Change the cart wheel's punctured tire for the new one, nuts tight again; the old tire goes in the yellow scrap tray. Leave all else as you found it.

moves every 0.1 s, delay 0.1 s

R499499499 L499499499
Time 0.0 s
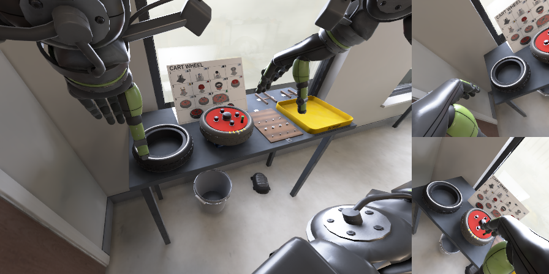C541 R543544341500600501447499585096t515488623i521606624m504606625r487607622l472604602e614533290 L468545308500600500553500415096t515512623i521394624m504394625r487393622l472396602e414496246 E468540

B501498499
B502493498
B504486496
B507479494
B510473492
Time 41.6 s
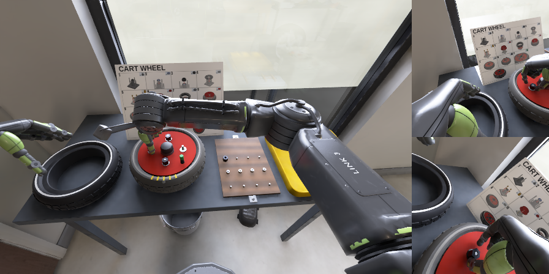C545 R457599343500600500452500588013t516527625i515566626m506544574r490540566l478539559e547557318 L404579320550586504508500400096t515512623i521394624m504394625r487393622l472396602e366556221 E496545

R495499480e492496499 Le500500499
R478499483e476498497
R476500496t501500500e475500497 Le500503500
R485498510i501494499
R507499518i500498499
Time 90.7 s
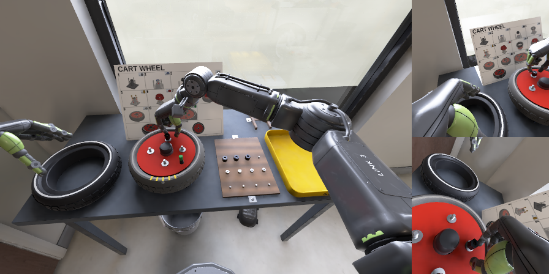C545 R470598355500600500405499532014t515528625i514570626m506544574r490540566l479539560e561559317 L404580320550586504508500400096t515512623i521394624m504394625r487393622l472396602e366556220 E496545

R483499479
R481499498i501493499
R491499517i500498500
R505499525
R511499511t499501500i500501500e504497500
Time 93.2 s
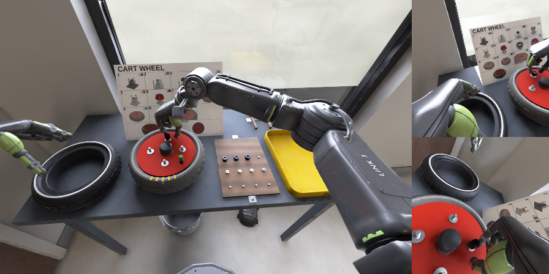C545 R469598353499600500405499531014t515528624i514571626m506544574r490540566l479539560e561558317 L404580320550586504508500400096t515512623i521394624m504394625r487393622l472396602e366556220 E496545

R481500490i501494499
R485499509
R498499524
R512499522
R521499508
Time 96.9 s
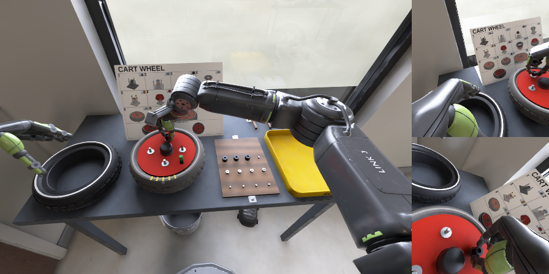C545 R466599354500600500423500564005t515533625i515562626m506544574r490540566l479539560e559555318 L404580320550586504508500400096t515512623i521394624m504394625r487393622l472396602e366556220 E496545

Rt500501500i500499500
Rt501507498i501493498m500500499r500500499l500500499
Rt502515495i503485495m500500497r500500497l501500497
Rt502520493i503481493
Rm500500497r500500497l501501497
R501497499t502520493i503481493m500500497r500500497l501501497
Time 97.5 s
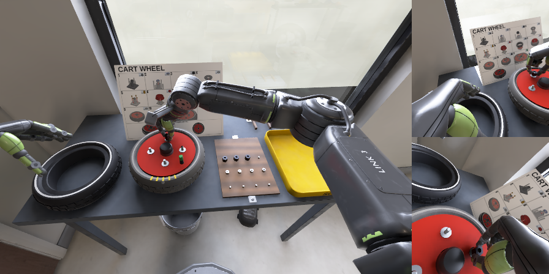C545 R466599354500600500423500564003t515534624i515561625m506544572r490540563l479539557e559555318 L404580320550586504508500400096t515512623i521394624m504394625r487393622l472396602e366556220 E496545

R501495499m500500497
R501492499m500500497r500500497l500500498
R502489499
R507484499500501500500m500500497r500501497l500500498
R514480499
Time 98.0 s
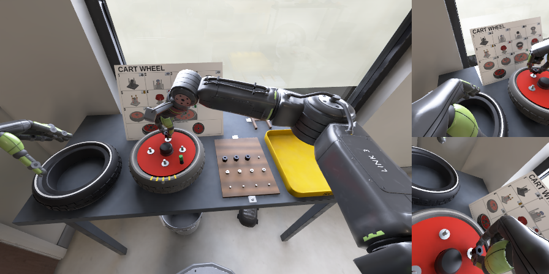C545 R467594354500600500423500564003t515534624i516561625m507544567r490540559l479540553e560553318 L404580320550586504508500400096t515512623i521394624m504394625r487393622l472396602e366556220 E496545

R529486498500501500500m500500497r500501498l500501498
R544495498500502500500
R552500498500502500500m500501497r500501499l500501499e545501490
R552500497500502500500e546499487
R551500497500502500500
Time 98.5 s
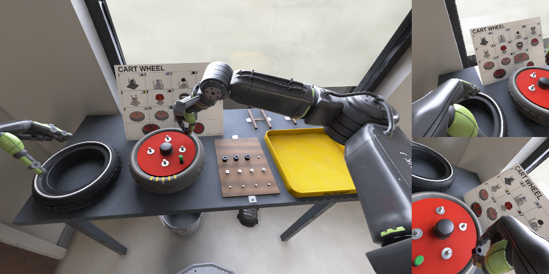C545 R489591353500600501425500567003t515534624i516561625m507545563r490542557l478541551e580551314 L404580320550586504508500400096t515512623i521394624m504394625r487393622l472396602e366556220 E496545

R551501497499502500500r499501499l500501500
R551501497499502500500
R552500498500503500500
R552500497
R551500497500502500500e534500473
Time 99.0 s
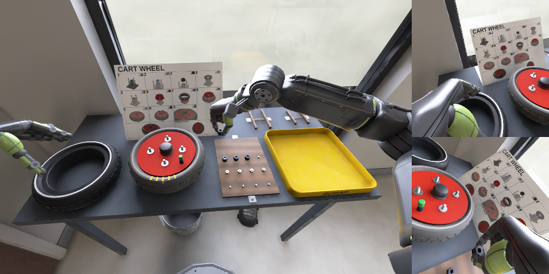C545 R517592352500600501428499570003t515534624i516561625m507545563r490543556l478542551e602554301 L404580320550586504508500400096t515512623i521394624m504394625r487393622l472396602e366556220 E496545

R551500498499503500500e533497471
R551502498
R551505498500502500500
R547511498500502500500
R535526498
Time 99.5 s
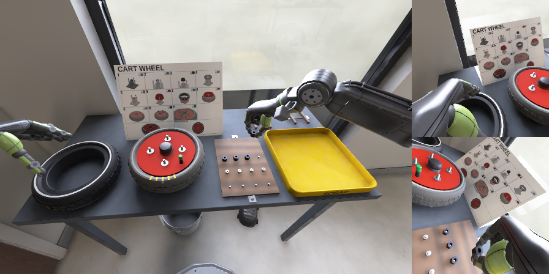C545 R542593351500600501431499573003t515534624i516561625m507545563r490543556l478542551e616554288 L404580320550586504508500400096t515512623i521394624m504394625r487393622l472396602e365556220 E496545

R522539498500501500500
R510543499
R503539499
R500529499
R500519499e499502501
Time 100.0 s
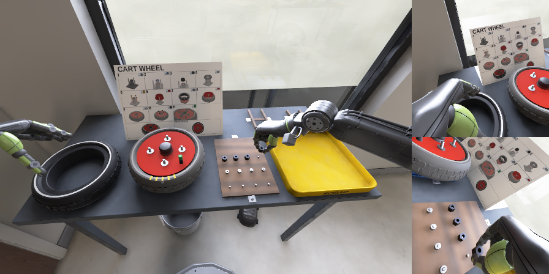C545 R550614351500600500432500573003t515534624i516561625m507545563r490543556l478542551e621560280 L404580320550586504508500400096t515512623i521394624m504394625r487393622l472396602e365556220 E496545

R500509500
R500502500
hold
hold
R501505500
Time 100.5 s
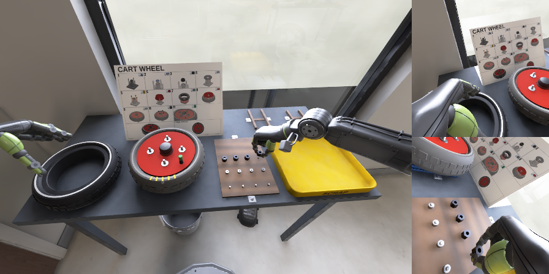C545 R550618351500600500432500573003t515534624i516561625m507545563r490543556l478542551e620561281 L404580320550586504508500400096t515512623i521394624m504394625r487393622l472396602e365556220 E496545

R502512500
R502512500
R501509500t502515495i502485495
Rt501505499i501495499
Rt500499500i500501500
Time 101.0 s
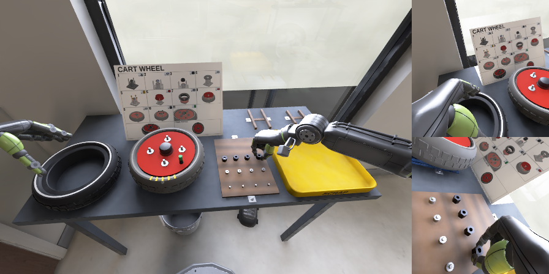C545 R551623351500600500432500573003t515534624i515561625m507545563r490543556l478542551e620563281 L404580320550586504508500400096t515512623i521394624m504394625r487393622l472396602e365556220 E496545

Rt500497500i500503500
Rt500496500i500504500
hold
Rt500497500i500501500m500500502r500499502l500499501
Rt500498500m500499507r501497503l501498505
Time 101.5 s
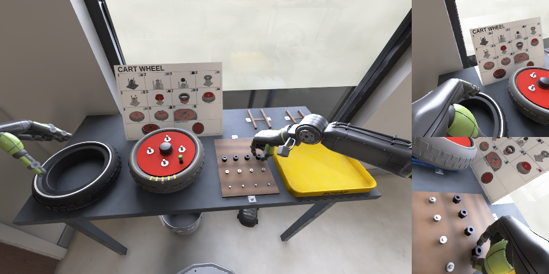C545 R551623351500600500432500573011t515529625i516565626m507545563r490542556l478542551e620563281 L404580320550586504508500400096t515512623i521394624m504394625r487393622l472396602e365556220 E496545

Rm500498507r500498506l500499503
Ri499500500m500500505r500499504l501498504
Rm499501504l501498503
Rm500500502r500500502
Rm500500502r500500502l500500502
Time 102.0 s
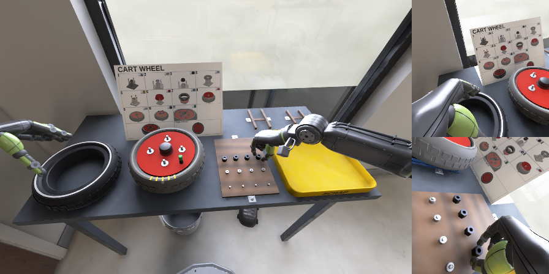C545 R551623351500600500432500573011t515528625i515566626m506544572r490540563l479538557e620563281 L404580320550586504508500400096t515512623i521394624m504394625r487393622l472396602e365556220 E496545

Rm500500502r500500502l500500502
Rr500500502
Rm500500502r500500502l501501501
Rr500500502
R500500500
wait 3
Lm500501500
Li498500500m500515500r500508501l500501501
Li496500500m500547485r500538496l502520507
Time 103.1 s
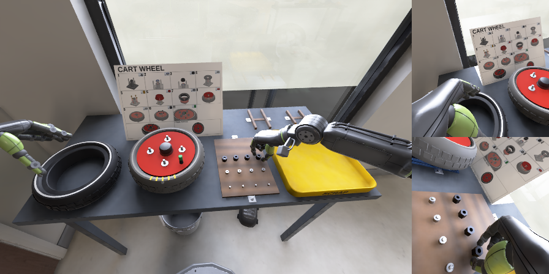C545 R551623351500600500432500573011t515528625i515566626m507544574r490540566l479539559e620563281 L404580320550586504508500400096t515512623i521394624m504394625r487393622l472396602e365556220 E496545

Li495500500m501555465r502563471l505552498
Lm502541453r502553450l507562471
Li498500500m502517464r502526452l505541452
Lm501505483r501505473l502514462
Ll500500483
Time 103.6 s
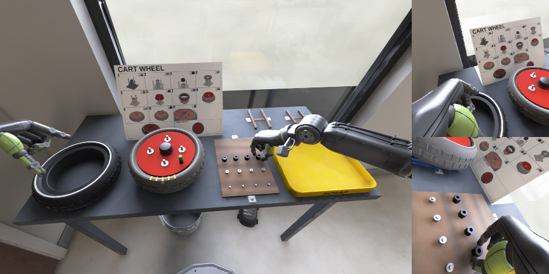C545 R551623351500600500432500573011t515528625i515566626m507544574r490540566l479539559e620563281 L404580320550586504508500400072t515512623i516395624m506455577r489460572l479462570e365556220 E496545

Lm500501499
R500493499t500497500i500502500 L502499500m500500499r500499499l500499498
R500481499 L504500501500499500500r500499499l501499499
R501470500t500495500i500505500 L507501501l501499499
R501463500 L508502501500498501500
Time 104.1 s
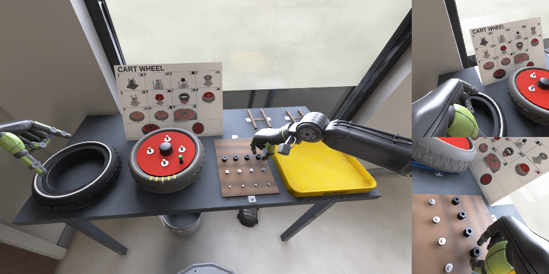C545 R550620351500600500432500573014t514526625i515567626m507544574r490540566l479539559e620562281 L404580320550586504509500400072t515512623i515394624m506456574r490460567l478461560e365556221 E496545

R499462500t501494500i500506500 L508503502l500500499
R496465499499501501500 L510503502500498500500
R493471499499502502500t500494500i500506500 L511503503500497500500
R491476500498502502500t500496500 L511503503500497501500
R489481501498503503500t500494500i500506500 L512504504500497501500
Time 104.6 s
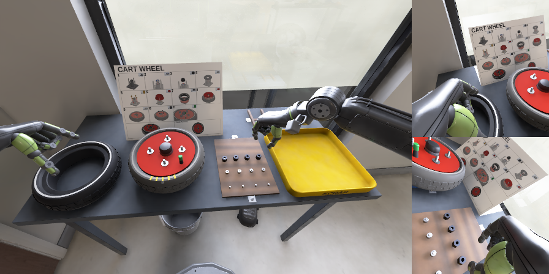C545 R548600351498600499434499575026t515518625i515575626m507544574r490540566l479539559e620557282 L410582322549587506513500401072t515512623i515394624m506456574r490460566l479461560e365555223 E496545

R486485500498504503500 L513505504500497501500
R484488500498504504500t500494500i500505500 L514505504500497501500
R483491500497504504500e493495510 L515504504500497500500
R482493500497505505500t500494500i500506500 L515504504500497500500
R480495500497505505500 L515505504501497501500
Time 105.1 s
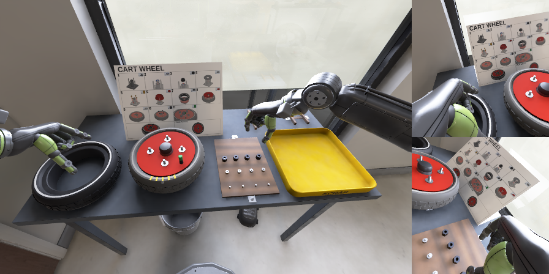C545 R539593352491599495439499579037t515511625i515582626m507544574r490540566l479539559e616555287 L417585325548587509519499402072t515512623i515394624m506456574r490460566l479461560e365553228 E496545

R480498499497505505500t500494500i500506500 L514505504501497501500
R479499499497505506500 L515504504500497500500
R478499500497505506500t500494500i500505500 L515504504500496500500
R478499500497505505500 L514504503500497501500
R478499500497505505500t500494500i500506500 L513504503500497501500
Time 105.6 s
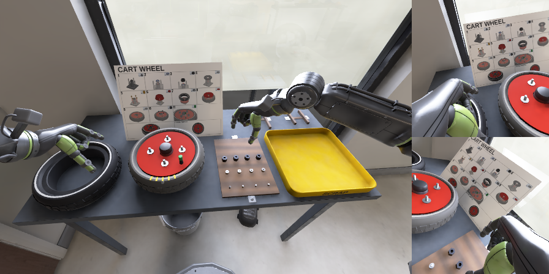C545 R527593352480597490447498585049t515503625i515590626m507544574r490540566l479539559e611556293 L425589327546588512525500403072t515512623i515394624m506456574r490460566l479461560e365551234 E496545

R478499500497506506500t500496500 L512504503500497501500
R478499499497506506500t500495500i500506500 L511503502500498500500
R479499499497505506500e489500510 L510502502500498500500
R479500499497505506500t500495500i500505500 L509502501500498500500
R478499499497506505500 L508502501500498501500
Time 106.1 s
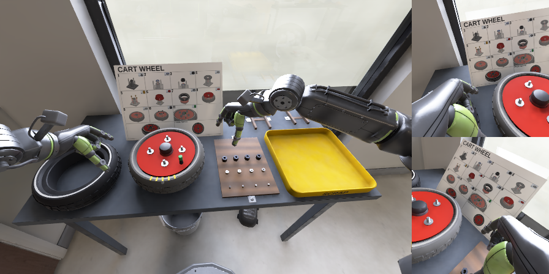C545 R515592352470594487456498590060t515496625i515598626m507544574r490540566l479539559e607557298 L430591329545588514529500404072t515512623i515394624m506456574r490460566l479461560e365549239 E496545

R478499499497506505500t500495499i500504499 L507501501
R479500500497505506500 L506501501500499500500
R480500499497505506500t500495499i500505499 L505501501500499500500
R482499499497504505500 L504500501
R488499499498503503500 L503500500500499500500
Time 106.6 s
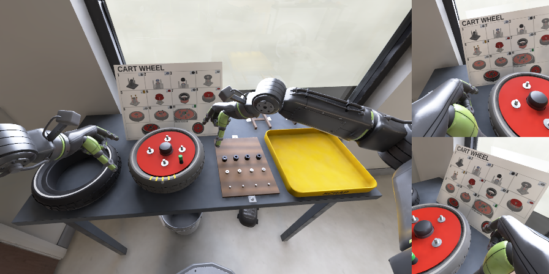C545 R502592352457589485466500594070t515489623i515604624m507544574r490540566l479539559e599560303 L434592330544588515531500405072t515512623i515394624m506456574r490460566l479461560e366548244 E496545

hold
R500499499
hold
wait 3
L501498498
hold
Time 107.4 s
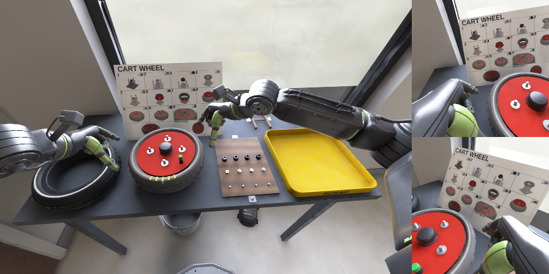C545 R499592352456588485468501595071t515488623i515604624m507544574r490540566l479539559e598560304 L434592330544588515532500405072t515512623i515394624m506456574r490460566l479461560e366548244 E496545

L501498498
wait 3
L500499499
R499499499 L499499499 B500499500
R498499499 L497499499 B500497500
R496499499 L496499499 B500495500
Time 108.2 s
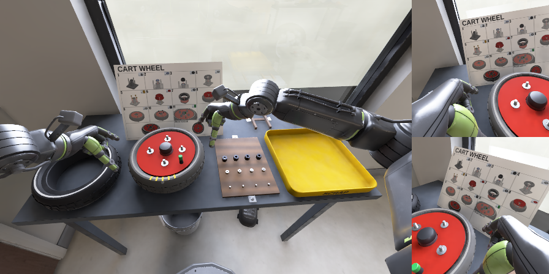C545 R499592352456588485468500595071t515488623i515604624m507544574r490540566l479539559e598560304 L434592330544588515532500405072t515512623i515394624m506456574r490460566l479461560e366549244 E496545

R495499499 L495498499 B500493500
R493499498 L493498499 B500491500
R491499498 L491499499 B499490500
R490499499 L490499498 B499489500
R488498498 L488499497 B500487501
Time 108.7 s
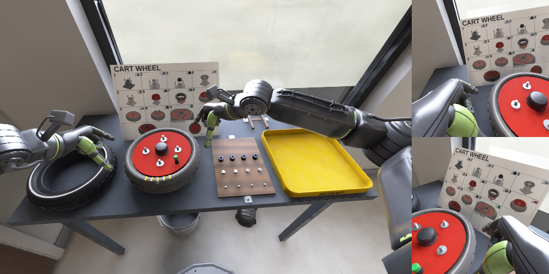C545 R494592352456588484468501595071t515488623i515604624m507544574r490540566l479539559e594560307 L429592330544588515532500405072t515512623i515394624m506456574r490460566l479461560e366550239 E496545

R487498498 L487499498 B500486501
R486499499e487498507 L487499499 B500485500
R486500499e487496507 L486499499 B500485500
R486499498 L485499498 B500484500
R485499498 L485499498 B499484500
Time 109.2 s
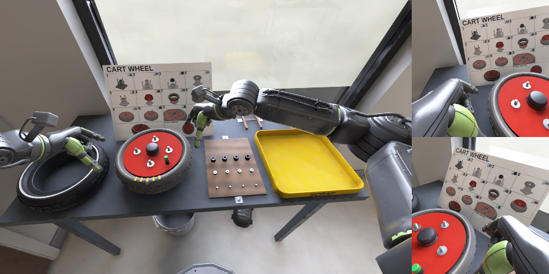C545 R486592352456588484468501595071t515488623i515604624m507544574r490540566l479539559e588559310 L421592329544588515532500405072t515512623i515394624m506456574r490460566l479461560e366551233 E496545

R485498498 L486498498 B499484500
R486499498 L486498498 B499485501
R486499498501500500500 L486499498 B500485501
R487499499 L487499499 B500486500
R489499499 L488499499 B500487500
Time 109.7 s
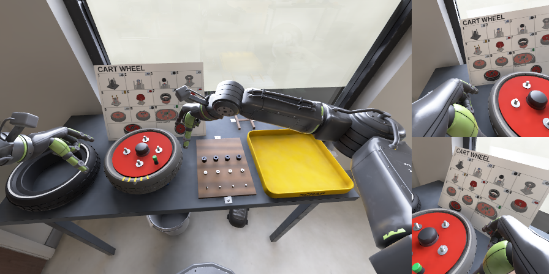C545 R479592351456588485468500595071t515488623i515604624m507544574r490540566l479539559e581560313 L414592329544588515532500405072t515512623i515394624m506456574r490460566l479461560e365552229 E496545

R490499498 L490499498 B500489500
R491499498 L491498498 B500490500
R492499499 L492498499 B499491500
R494499499 L494499499 B499492501
R496499498 L497499498 B500495501
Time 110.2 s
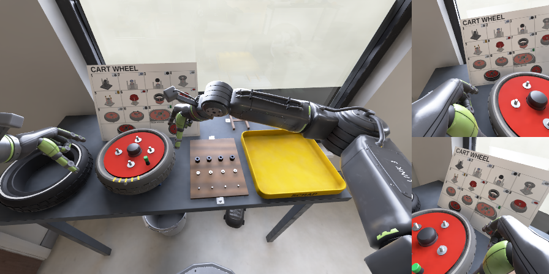C545 R473592351456588485468500595071t515488623i515604624m507544574r490540566l479539559e576560314 L408592329544588515532500405072t515512623i515394624m506456574r490460566l479461560e365553226 E496545

R498499499 L498498499 B500497500
hold
R500499499
hold
hold
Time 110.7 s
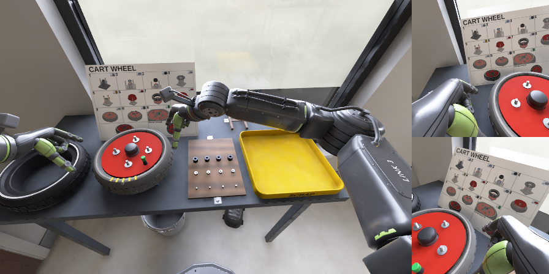C545 R471592351456588485468500595071t515488623i515604624m507544574r490540566l479539559e575560315 L406592329544588515532500405072t515512623i515394624m506456574r490460566l479461560e365553226 E496545

hold
R501499499
hold
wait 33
R502510500 L502511500
R503523502 L503523501
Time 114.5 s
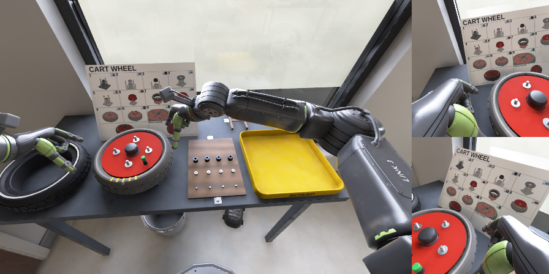C545 R471593351456588485468500595071t515488623i515604624m507544574r490540566l479539559e575561315 L406592329544588515532500405072t515512623i515394624m506456574r490460566l479461560e365553226 E496545

R502532502 L503532502
R501533501500500501500 L503534502
R497529498 L505531501
R494521496 L508522501
R491510495e492504501 L510511502
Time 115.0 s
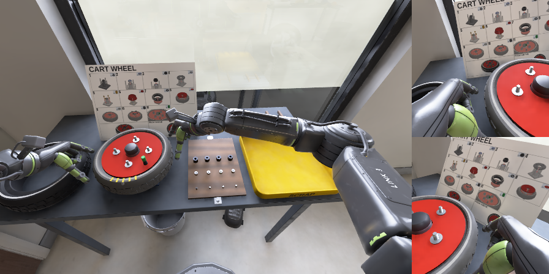C545 R471609351455588485468500595071t515488623i515604624m507544574r490540566l479539559e574571313 L408609330545588515532500405072t515512623i515394624m506456574r490460566l479461560e365553230 E496545

R490502496 L511502503
R490498496 L513498503
R489499494 L512498503
R487499493i503502500 L514498503
R486499492t505501501i505502500 L515499503t506498501
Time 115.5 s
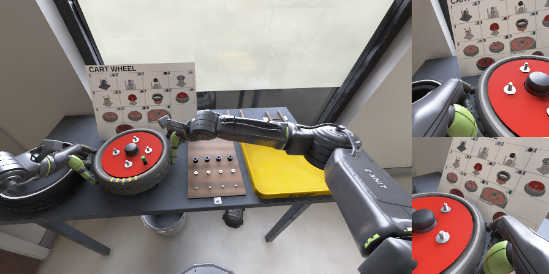C545 R466611351456588486469500595073t510486622i510605623m507544574r490540566l479539559e569571314 L413611332544589515533500406074t509514622i512394623m506456574r490460566l479461560e365553234 E496545

R487499492t508502502i507501501 L514499503t510498502
Rt511504503i508499502 Lt513497502i506501501
Rt514505503i509498502 Lt515496503i507502502
Rt516506503i510497502 Lt517495503
Rt518506503i511496503 L511499502t518494503i508503502
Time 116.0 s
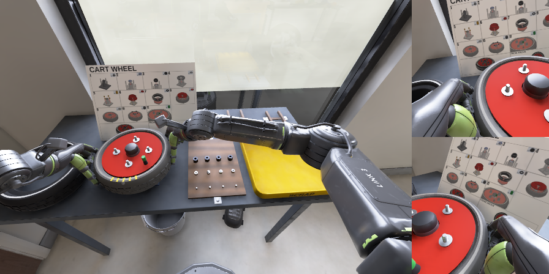C545 R465611351456589486470501595076t506485621i510608622m507544574r490540566l479539559e569571315 L414611332543589515534500406076t506516620i510393622m506456574r490460566l479461560e365553235 E496545

R490498492t519507503i512495503 L511498502t520493504i509504503
R490495492t520508503i512494503 L511495502t520492504i510504503
R489490492t520509503i512493503 L512491502t519491504i510504503
R489485491t519509503i511493504 L512486502501502499500t522492503i511506503
R489481490t518510503i511492504 L513481501t524491503i512506503
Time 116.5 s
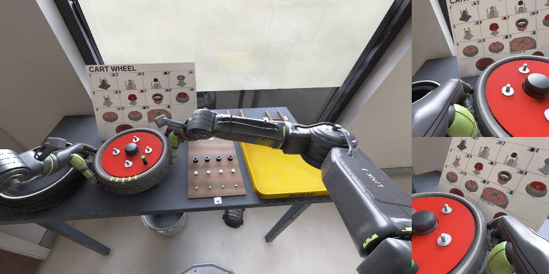C545 R466611351457589485470501595076t509485621i513609622m507544574r490540566l479539559e569570314 L414611332543589515533499406075t508514621i511392622m506456574r490460566l479461560e365553234 E496545

R489476490t516510503i511491504 L513477501t525491503i512507504
R489473490t515511503i511489504 L513473502t525491503i512508504
R489469491t513511504i511488505e491483505 L514469502t525490502i512509504
R489466491t516511504i512487505 L515466502t524490503i511510504
R490461491t510512504 L515462503t524489503i511510504
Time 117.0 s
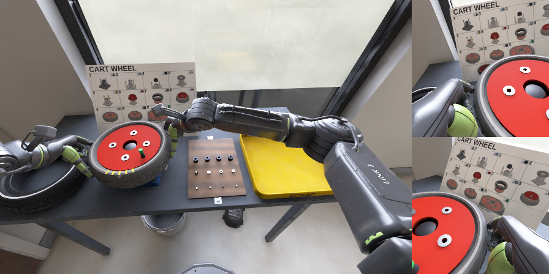C545 R466601351457589486471501596075t507486621i513610622m507544574r490540566l479539559e569565315 L413601332543589515534500406075t511514622i514392622m506456574r490460566l479461560e365552233 E496545

R492460489t515512504i512485506 L518461503t523488503
R501463489501497502500t515512504i512484506 L526464503501503498500i511512504
R511470489501497502500t515512504i513482506 L535470503501504498500t524488502
R521481489500497502500i513481506 L545480505t524487502i510513504e504488530
R527489490501498502500t516513504i513481506 L552489506500504499500e505486537
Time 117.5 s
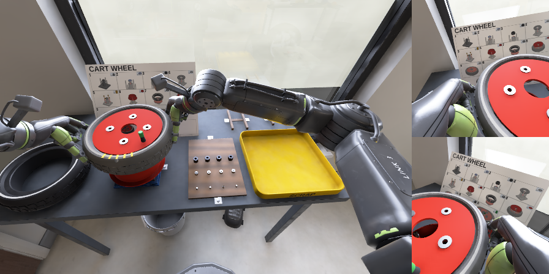C545 R474584351456589487473501596075t505487621i514610622m507544574r490540566l479539559e577556314 L420584333543589515532500405076t513515622i515392622m506456574r490460566l479461560e366549239 E496545

R532494490501498502500t516513504i513480506 L557493506500505499500t523485503i510513505e507486541
R535495490500498502500t517514505 L560495506500505498500t524485503i509514505e510487545
R536495490501497503500 L560495506501505498500t523485503i510517505e514486547
R536496490501497503500i513480506 L560495505500505498500t522484503i509517505
R536497490501498502500t518515505i514481506 L561495505500505498500
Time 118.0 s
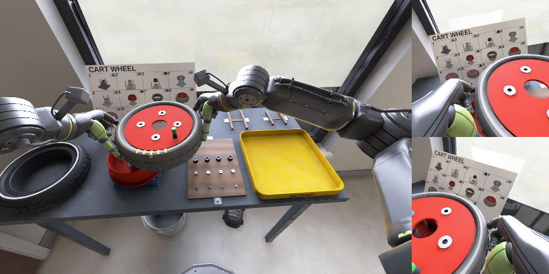C545 R495583351456589489478501598074t505487621i514610622m507544574r490540566l479539559e594557307 L441584335543589513528500404075t512515622i515392623m506456574r490460566l479461560e369544254 E496545

R535497491501498502500e532499476 L561497505500505498500t521482504
R535498491501497502500i514481506 L561499505501505498500t519482505
R535500491501497502500t518516505 L560500505501505498500t518481505
R534502491501498502500t519516505 L559501504500506498500t520481505
R533503492500498502500t518515505i514480506 L559501504t521481505i510517505e539494543
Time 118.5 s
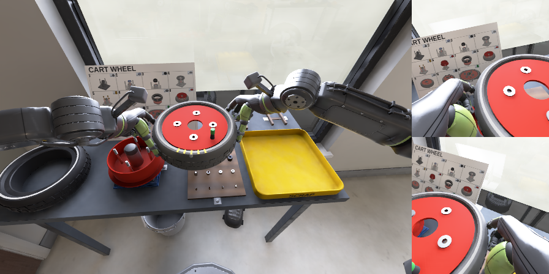C545 R522585351455589492483501598074t506488622i514611621m507544574r490540566l479539559e612557291 L467585338544589511524500403075t510514622i515392623m506456574r490460566l479461560e380540277 E496545

R533503493500497502500t519514504 L559502504501505498500t521481504e541495540
R533503493501497502500t519513504 L559502504501506498500t522480504e544498537
R533503493501498502500 L559502504501506498500e545500534
R532503494501498502500 L559502504501505498500t522480504
R531503494500498502500t518512504 L559502504501505498500t522479504
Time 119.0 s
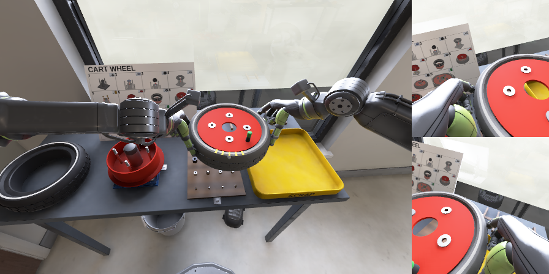C545 R548588350455589494488501599074t508488622i515611621m507544574r490540566l479539559e624557273 L492589341544589508519500402074t509513622i515392622m506456574r490460566l479461560e400538296 E496545

R531504494500498502500 L558502504501505497500
R530504495501498502500t518511503 L558501504501505497500t523479505
R530504495 L558501503501505498500t523478505i510517505
R530504495500498502500t518511503 L558501503501505498500
R531504496500498502500t517510503 L559501503501505497500t524477505
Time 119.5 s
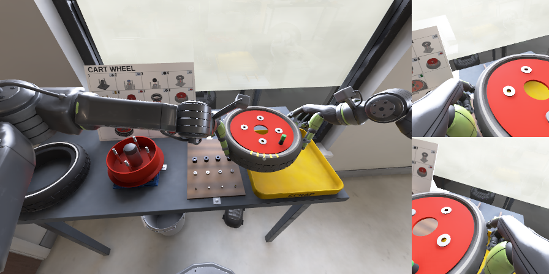C545 R576593350454589497493500600075t509488622i515611621m507544574r490540566l479539559e630554256 L520594344544590505513500401074t509513622i515392623m506456574r490460566l479461560e427542308 E496545

R530504496500498502500t517509503 L559501502501505497500
R528506496500498502500 L557502502501505497500t525477505
R522511496i514480506 L550507501i510517505e544519502
R512517497499497501500t516509503 L541513499501503498500e538532501
R498518497e499504505 L527516498t526476505e525533499
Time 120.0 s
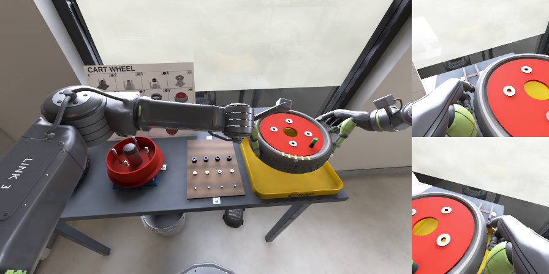C545 R599599350454589499498499600075t510487622i515610622m507544574r490540566l479539559e630554251 L543600347545589503508499400074t509513622i516392623m506456574r490460566l479461560e447551310 E496545

R486515497500495502500e499502506 L516513496e514522499
R481507497t515508503i513480506 L511504496
hold
Lt526476504
hold
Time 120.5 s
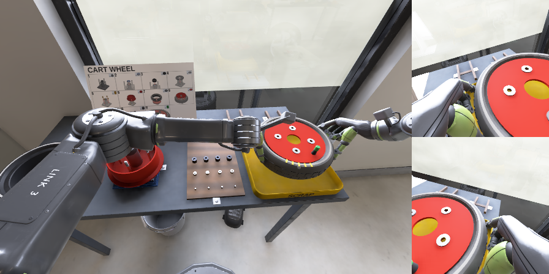C545 R602605350454589500498499600075t510487622i516610622m507544574r490540566l479539559e630554251 L545606347545589503508500400074t510513622i516391623m506456574r490460566l479461560e448557310 E496545

Lt527476504i508518505
hold
hold
Li507517505
Lt526475504
Lt527475504
hold
Ri512480506
Lt527476504
Li506517505
hold
Lt527477504
R481498497
hold
hold
hold
Lt528477504
hold
Li506517505
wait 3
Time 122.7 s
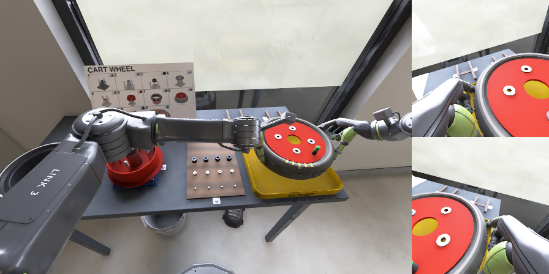C545 R602605350454589500498500600075t510487622i516610622m507544574r490540566l479539559e630554251 L546606347545589503507500400074t510514622i515392623m506456574r490460566l479461560e448557310 E496545

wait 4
R480506496 L510502495t529477504e508513498
R480514496i511480506 L510511495e509523497
R480519496 L510515495e510520497
R480518496 L510514495i507516505e510514497
R480514495 L510510495
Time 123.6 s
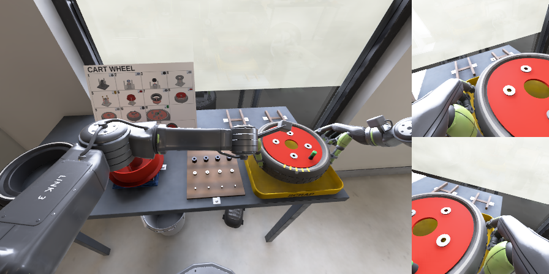C545 R602612350454589499498500600075t510487622i515610622m507544574r490540566l479539559e630554252 L545613346545589503507500400075t511514622i515393623m506456574r490460566l479461560e448563309 E496545

R480509496 L510505496t528476504
R481506497 L511502497
R481504497 L511500497
R481504497 L511499496
R481504496 L511499496t528476504
